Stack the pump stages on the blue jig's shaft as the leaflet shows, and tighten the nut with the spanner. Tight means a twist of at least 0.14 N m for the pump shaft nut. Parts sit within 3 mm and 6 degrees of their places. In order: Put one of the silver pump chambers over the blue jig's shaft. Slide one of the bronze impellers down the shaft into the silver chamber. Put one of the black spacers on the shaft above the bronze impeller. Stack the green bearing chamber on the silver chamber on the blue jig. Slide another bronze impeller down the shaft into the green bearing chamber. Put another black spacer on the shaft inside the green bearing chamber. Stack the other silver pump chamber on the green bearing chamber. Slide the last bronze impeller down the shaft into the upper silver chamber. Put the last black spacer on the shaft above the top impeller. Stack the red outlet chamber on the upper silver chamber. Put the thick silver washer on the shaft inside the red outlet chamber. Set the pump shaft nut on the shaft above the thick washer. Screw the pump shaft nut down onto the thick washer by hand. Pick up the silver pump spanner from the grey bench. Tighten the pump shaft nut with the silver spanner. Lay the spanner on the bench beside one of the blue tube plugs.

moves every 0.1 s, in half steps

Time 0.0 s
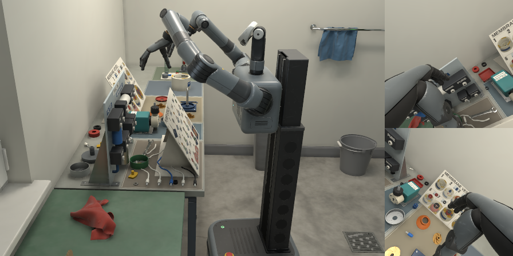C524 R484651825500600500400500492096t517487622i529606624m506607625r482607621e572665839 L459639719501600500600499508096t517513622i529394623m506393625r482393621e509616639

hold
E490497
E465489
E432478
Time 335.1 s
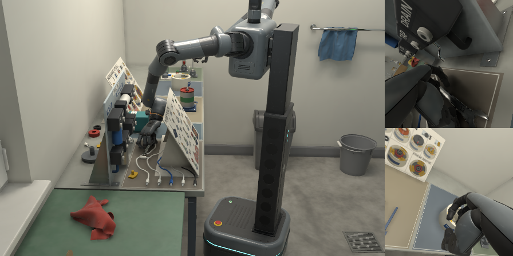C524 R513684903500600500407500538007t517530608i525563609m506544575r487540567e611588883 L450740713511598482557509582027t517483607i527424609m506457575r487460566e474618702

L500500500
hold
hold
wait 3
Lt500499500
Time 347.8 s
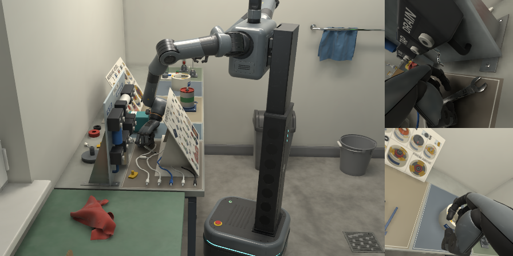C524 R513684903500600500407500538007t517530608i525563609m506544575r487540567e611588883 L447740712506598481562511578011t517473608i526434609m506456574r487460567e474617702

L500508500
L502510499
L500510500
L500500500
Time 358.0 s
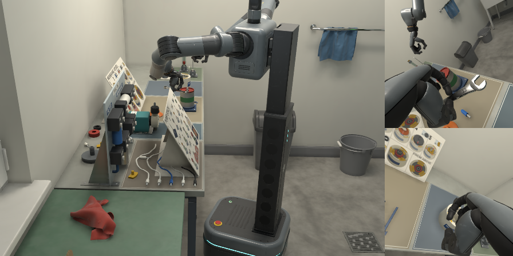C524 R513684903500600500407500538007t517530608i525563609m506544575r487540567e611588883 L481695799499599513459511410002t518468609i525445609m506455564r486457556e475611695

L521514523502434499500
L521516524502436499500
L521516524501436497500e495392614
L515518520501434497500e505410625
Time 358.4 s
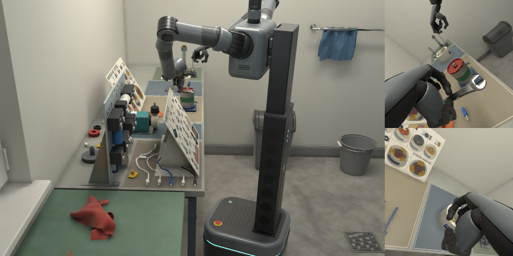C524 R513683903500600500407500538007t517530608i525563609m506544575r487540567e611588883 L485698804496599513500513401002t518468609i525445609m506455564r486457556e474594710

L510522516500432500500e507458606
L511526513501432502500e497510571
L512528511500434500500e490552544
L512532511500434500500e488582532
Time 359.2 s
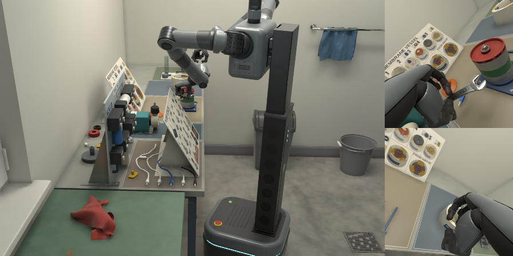C524 R513683903500600500407500538007t517530608i525563609m506544575r487540567e611588883 L488711809487599504584513448002t518468609i525445609m506455564r486457556e473610736

L507544508502438499500
L506566504502462499500
L503584503e519566525
L503572501500498500500
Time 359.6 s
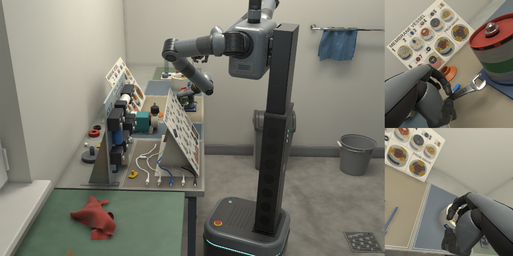C524 R513684903500600500407500538007t517530608i525563609m506544575r487540567e611588883 L489727810487599501596513475002t518468609i525445609m506455564r486457556e477626744

L500544500
L502520499
hold
hold
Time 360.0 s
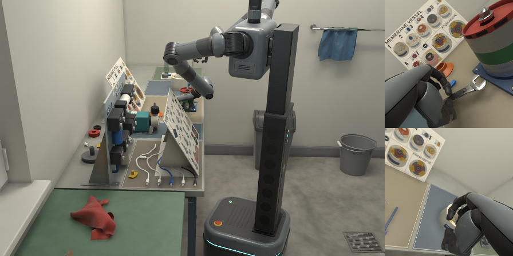C524 R513684903500600500407500538007t517530608i525563609m506544575r487540567e611588883 L489731810487599501596513476002t518468609i525445609m506455564r486457556e479630745

hold
L503508508500506500500e502514495
L506518517500512500500e506528492
L507526521500514500500e508528499
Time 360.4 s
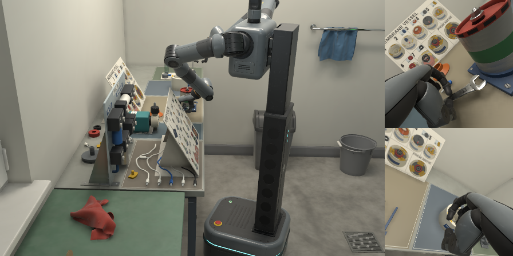C524 R513684903500600500407500538007t517530608i525563609m506544575r487540567e611588883 L490734812487599501595513470002t518468609i525445609m506455564r486457556e479633744

L508526523500514500500
L509522520500510500500
L510514516
L505512509502502499500i500508495
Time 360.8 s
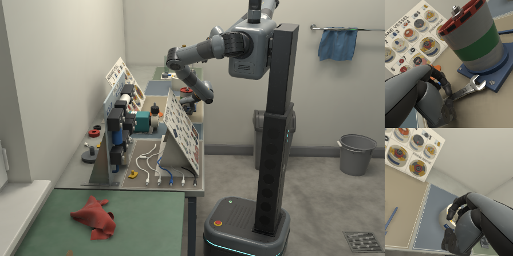C524 R513684904500600500407500538007t517530608i525563609m506544575r487540567e611588883 L492738816487599502593513464002t518468608i525445610m506455564r486457556e482637747

L503510503t501491495i499506496
L502510499t501497499i500503498
L500508500t500501501i500501499
Lt500503501i500499500
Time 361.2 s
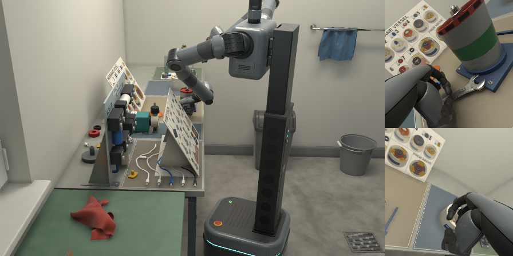C524 R513683903500600500407500538007t517530608i525563609m506544575r487540567e611588883 L492739816487599503592513464002t517468607i525444609m506455564r486457556e482638747

Lt500504501
Li500497500
Lt501506500i501493500m500500502r500501502
Lt500506500i501491500m500501506r500502505
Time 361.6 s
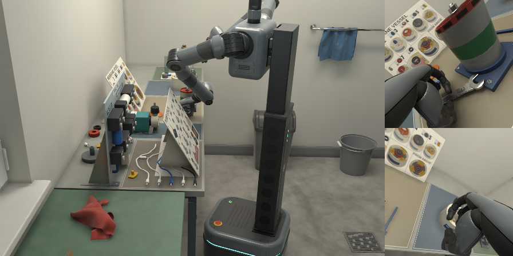C524 R513684903500600500407500538007t517530608i525563609m506544575r487540567e611588883 L492739816487599503592513464010t518473608i525439609m506455565r486457557e482638747

Lt500503500i501493500m500500506r500503506
Lt500499500i500497500m500500506r500502507
Lm500500506r500501505
Lr500500504
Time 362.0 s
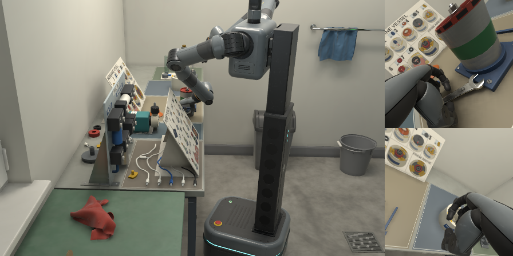C524 R513684904500600500407500538007t517530608i525563609m506544575r487540567e611588883 L492739816487599503592513464012t518474608i526434609m506456573r487460565e482638747

hold
hold
L499500498499498498500
L501500497500492494500
L503502497501490489500
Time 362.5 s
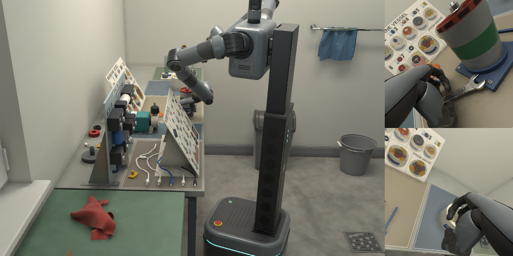C524 R513684903500600500407500538007t517530608i525563609m506544575r487540567e611588883 L492740816490599502594511467012t518474608i526434609m506456574r487460566e482638746

L501502497500488487500
L501504497499490490500
L499508498e501500502
L499510498499498498500e503502503
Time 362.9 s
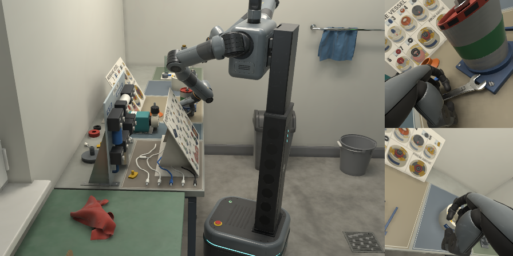C524 R513684903500600500407500538007t517530608i525563609m506544575r487540567e611588883 L492741816496600501596504473012t518474608i526434609m506456574r487460566e482639745

L500510500e503504503
L500498500500500500500t500499500e499500498
hold
hold
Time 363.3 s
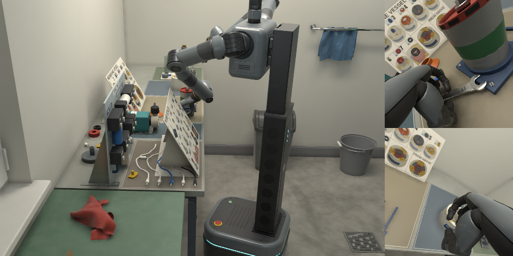C524 R513684903500600500407500538007t517530608i525563609m506544575r487540567e611588883 L493740816497600501596504473011t517473608i526434609m506456574r487460566e482639745

hold
L502500499
hold
hold
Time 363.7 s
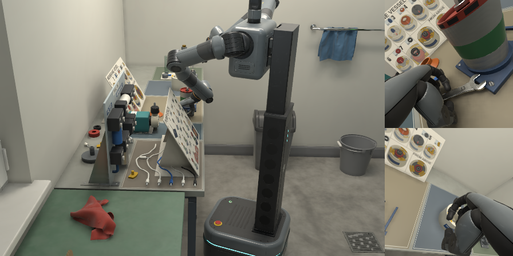C524 R513683903500600500407500538007t517530608i525563609m506544575r487540567e611588883 L493741816496600501596504473011t517473608i526434609m506456574r487460566e482639745

L500498500
Lt500496500i500505500
hold
L499498498i500505500
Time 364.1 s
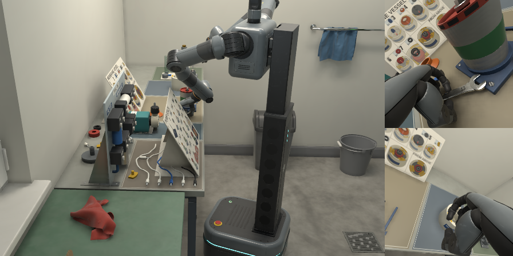C524 R513684903500600500407500538007t517530608i525563609m506544575r487540567e611588883 L493740816497600501596504473006t517470608i525438609m506456574r487460566e482639745

Lt500498500i500506500
Li500505500
Lt500499500i500506499
Lt500501500i500502499
Lt501498498i500504497m500500499r500500499
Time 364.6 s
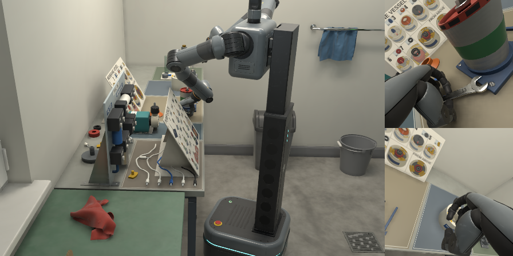C524 R513684903500600500407500538007t517530608i525563609m506544575r487540567e611588883 L493740815496600501596504473003t517469608i525443609m506456574r487460566e482639745

Lt501494497i500505496m500500497r500500497
Lt501493496i500506496
Lt501492497i500507497m500500497r500500497
Lm500500497r500500497
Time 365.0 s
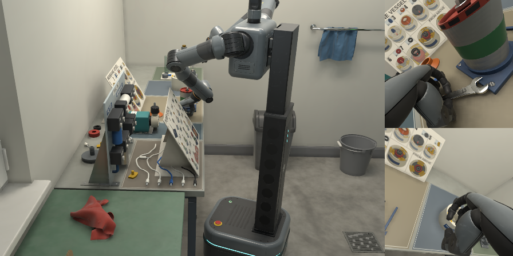C524 R513684903500600500407500538007t517530608i525563609m506544575r487540567e611588883 L492740815496600501596504473001t517468606i525444608m506456571r487460563e482639745

Lm500500497
Lm500500497r500500497
Lm500500497r500500497
L502494499
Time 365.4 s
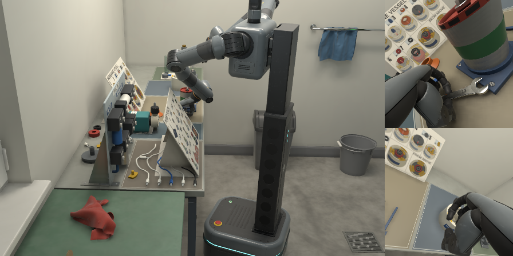C524 R513684903500600500407500538007t517530608i525563609m506544575r487540567e611588883 L493740815496600501596504473001t517468607i525444609m506456568r487459560e482639745

L503484497m500500497r500499498
L504472492500498500500
L507462489500496500500
L512450485500488500500m500499498r500499499e489478493
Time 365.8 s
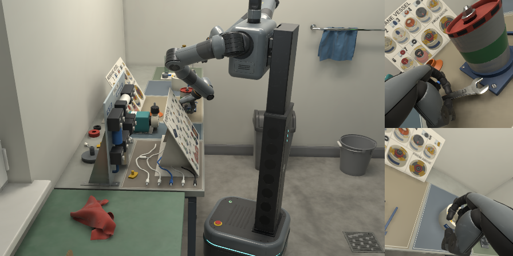C524 R513684904500600500407500538007t517530608i525563609m506544575r487540567e611588883 L494735814497600501597504474001t517468607i525444609m506456565r487459558e480636743

L521438480500472500500e492484496
L531432481500460500500e498494501
L535430484500454500500e505504509
L537432489499450498500e510512516
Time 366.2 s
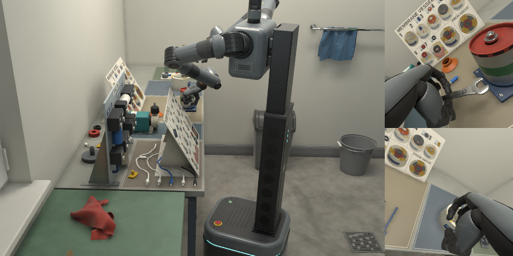C524 R513683903500600500407500538007t517530608i525563609m506544575r487540567e611588883 L499720810496600501600504500002t517468607i525444609m506455563r487458557e479634743

L536436494499448498500
L530440508498450501500
L524444526498450501500e528518543
L513462538499456498500e525494553
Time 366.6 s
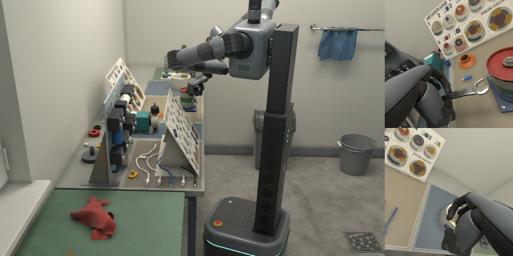C524 R513683903500600500407500538007t517530608i525563609m506544575r487540567e611588883 L505707812497600499593503538002t517468607i525444609m506455563r487458557e483638749

L501486544500470500500e521478554
L491504541500482500500e519482544
L488512532
L489510518
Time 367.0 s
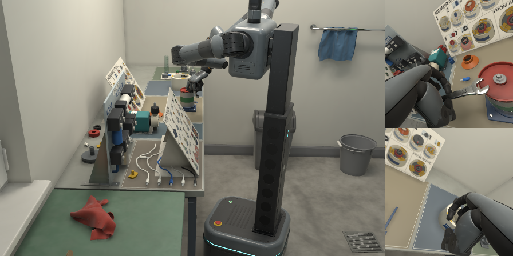C524 R513684904500600500407500538007t517530608i525563609m506544575r487540567e611588883 L504707821497600498585503552002t517468607i525444609m506455563r487458557e487635758

L496504506
hold
hold
hold
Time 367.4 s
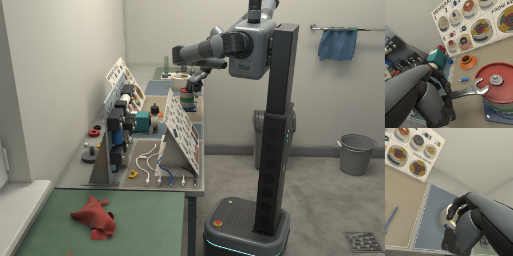C524 R513684903500600500407500538007t517530608i525563609m506544575r487540567e611588883 L504707821497600499586503552002t517468607i525444609m506455563r487458557e487635758

L494504506494496502500e507494514
L491508511491492503500e515490526
L491510511492492503500e515488524
L493512509496496501500e511490519
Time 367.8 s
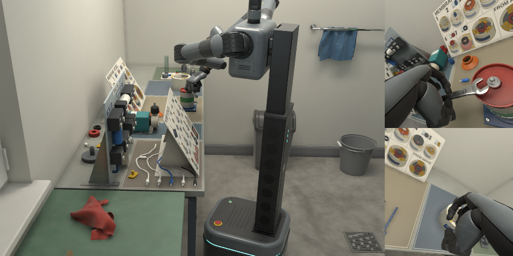C524 R513684904500600500407500538007t517530608i525563609m506544575r487540567e611588883 L502709823496600494583507555002t517468607i525444609m506455563r487458557e490634763

L496512506498498501500e508496512
L496508508
L494504508
L493502511
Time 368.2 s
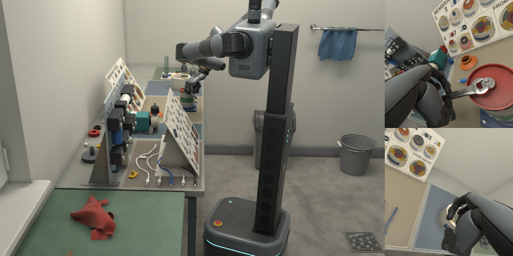C524 R513683903500600500407500538007t517530608i525563609m506544575r487540567e611588883 L501711825496600493583508556002t517468607i525444609m506455563r487458557e492633765

L494500513
L496498512
hold
L498498501
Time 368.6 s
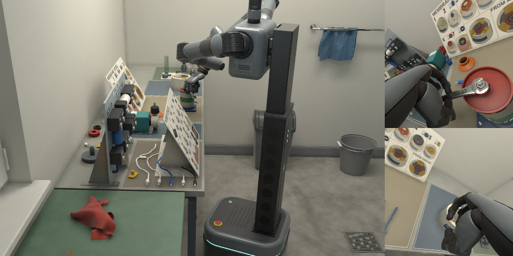C524 R513684904500600500407500538007t517530608i525563609m506544575r487540567e611588883 L500711827496600493583508556002t517468607i525444609m506455563r487458557e493633766

hold
hold
L497500499500506500500
L493500498500512500500
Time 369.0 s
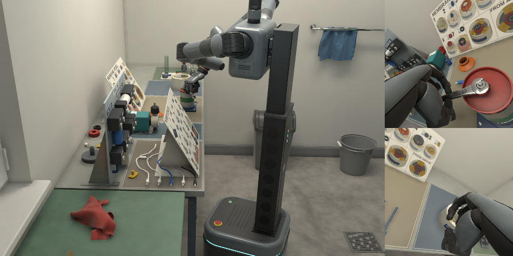C524 R513684903500600500407500538007t517530608i525563609m506544575r487540567e611588883 L500711827496600493583508555002t517468607i525444609m506455563r487458557e492633766

L484500497500522500500
L478498497500532500500
L476498498500536500500
L477498500500538500500
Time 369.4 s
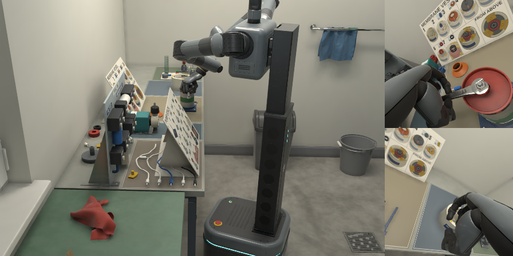C524 R513684903500600500407500538007t517530608i525563609m506544575r487540567e611588883 L496711826494600494592508538002t517468607i525444609m506455563r487458557e488630762

L475500502500538500500e479472482
L475500502500536500500e478468480
L476498504500536500500
L477498506500536500500
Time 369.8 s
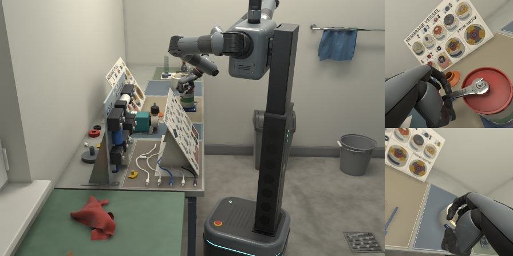C524 R513684903500600500407500538007t517530608i525563609m506544575r487540567e611588883 L490711827493600496599508507002t517468607i525444609m506455563r487458557e483624758

L477498508500536500500
L476500510502538499500
L479500512502538499500e485474480
L479498514500536500500
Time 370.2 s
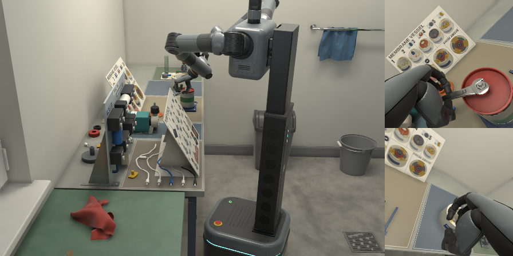C524 R513684903500600500407500538007t517530608i525563609m506544575r487540567e611588883 L485711829492600498598507483002t517468607i525444609m506455563r487458557e480619753

L480496515500536500500
L482498515500536500500
L488500513500526500500
L493500509500516500500
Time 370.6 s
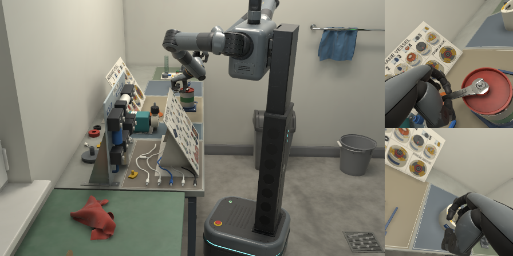C524 R513683903500600500407500538007t517530608i525563609m506544575r487540567e611588883 L481711832492600500589507456002t516468607i525444609m506455563r487458557e478616750

L495498504
hold
hold
L500500500t503493498i499507496r500499499
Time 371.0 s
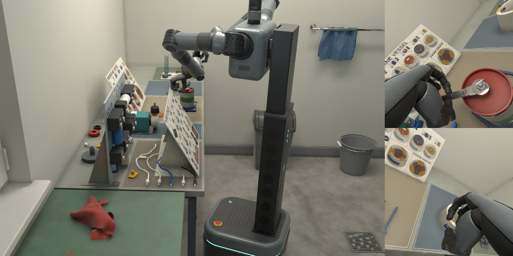C524 R513684903500600500407500538007t517530608i525563609m506544575r487540567e611588883 L481711833492600500588507453002t516468607i525444609m506455563r487458557e478615749

hold
hold
L499500504502504499500e501494504
L496500508502510499500
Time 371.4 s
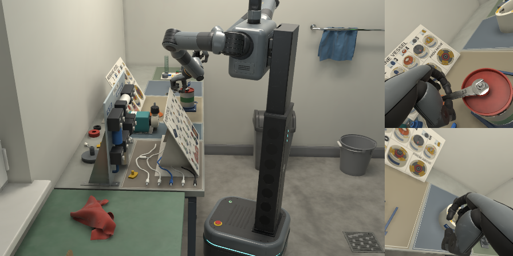C524 R513683903500600500407500538007t517530608i525563609m506544575r487540567e611588883 L480711833492600501587507451002t517468607i525445609m506455563r486457556e478615749

L493498511500520500500
L491500516500526500500
L489498518501530502500
L489498518500530500500
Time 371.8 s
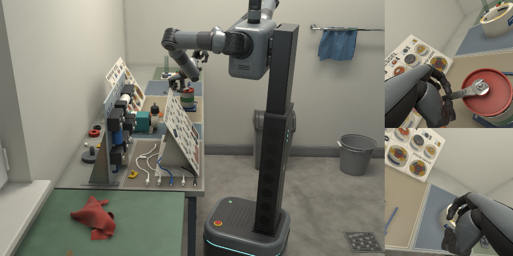C524 R513684903500600500407500538007t517530608i525563609m506544575r487540567e611588883 L478711836492600502576508435002t517468607i525445609m506455563r486457556e477614747

L491498518500530500500e497490497
L494498519502528499500e499490496
L494498515502520499500
L497500510500512500500
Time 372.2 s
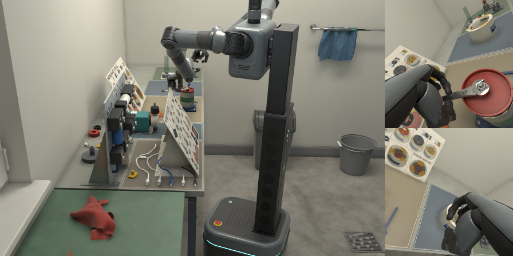C524 R513683903500600500407500538007t517530608i525563609m506544575r487540567e611588883 L477711839493600504563508423002t517468607i525445609m506455563r486457556e476612746

L498500507500506500500
hold
L501498502
hold
hold
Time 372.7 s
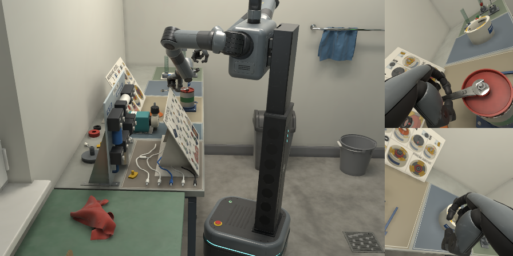C524 R513683903500600500407500538007t517530608i525563609m506544575r487540567e611588883 L477711840493600505561508421002t517468607i525445609m506455563r486457556e476612746

L503500497500494500500
L504500494498486501500
L505500490498482501500
L504498488498482501500
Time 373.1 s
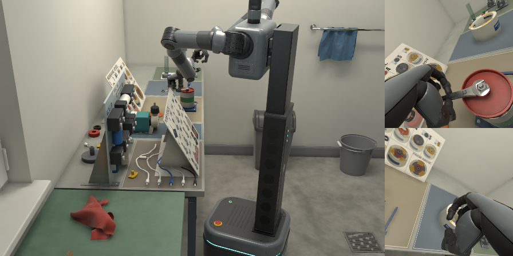C524 R513684904500600500407500538007t517530608i525563609m506544575r487540567e611588883 L477711838492600503568507427002t517468607i525445609m506455563r486457556e477612747

L497498486
L488496485500496500500
L481488483
L474478481e494474483
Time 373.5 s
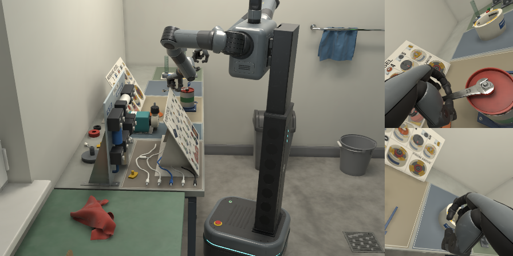C524 R514684904500600500407500538007t517530608i525563609m506544575r487540567e612588883 L476709836492600503570507429001t518468607i525445609m506455563r486457556e476611745

R497500497 L476478481
L477482483t501497499i500504498m500500501r500500501
R497498497 L485490488m500501502r500501502
L496496495t501497499i500504498m500501503r500501503
